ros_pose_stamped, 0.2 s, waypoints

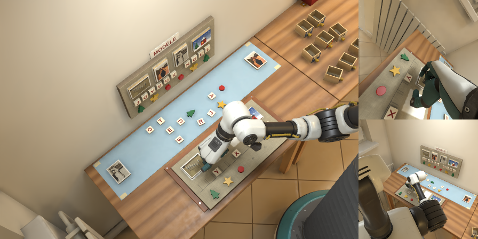R 510 -277 55, -2 -9 -100, 86 50 -6, 25, tips 17 19 106, 17 75 108, 7 44 74, -10 40 66, -21 39 59. Base. Camera 623 213 1298, -2 -48 -88, -98 19 -8
pose: {position: {x: 0.5104, y: -0.2768, z: 0.0553}, orientation: {x: 0.496, y: 0.867, z: -0.043, w: 0.013}}
gripper: {position: 0.0249}
thumb: {thumb_x: 0.0167, thumb_y: 0.0193, thumb_z: 0.1065}
index: {index_x: 0.0165, index_y: 0.0747, index_z: 0.1081}
middle: {middle_x: 0.0067, middle_y: 0.0437, middle_z: 0.0736}
ring: {ring_x: -0.0098, ring_y: 0.0403, ring_z: 0.0660}
little: {little_x: -0.0211, little_y: 0.0393, little_z: 0.0595}
base: {forward: 0.0000, left: 0.0000, turn_left: 0.000}

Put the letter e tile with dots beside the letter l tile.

pose: {position: {x: 0.5489, y: -0.3282, z: 0.0521}, orientation: {x: 0.497, y: 0.865, z: -0.047, w: 0.044}}
gripper: {position: 0.0250}
thumb: {thumb_x: 0.0167, thumb_y: 0.0192, thumb_z: 0.1065}
index: {index_x: 0.0165, index_y: 0.0740, index_z: 0.1079}
middle: {middle_x: 0.0067, middle_y: 0.0437, middle_z: 0.0737}
ring: {ring_x: -0.0098, ring_y: 0.0405, ring_z: 0.0660}
little: {little_x: -0.0210, little_y: 0.0395, little_z: 0.0599}
base: {forward: -0.0002, left: 0.0000, turn_left: 0.000}
